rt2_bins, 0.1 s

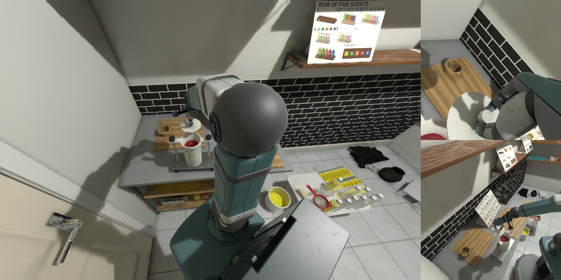R 496 -149 1111, 0 0 -100, 94 -35 0, 10, tips 15 28 124, 15 61 126, 7 45 63. Base. Head -39 49. Camera 1 123 1598, 51 -42 -75, -63 -77 0

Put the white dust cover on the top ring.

0 117 136 129 127 127 130 255 128 128 128 128 128 128 128 128 128 128 128 128 128 128
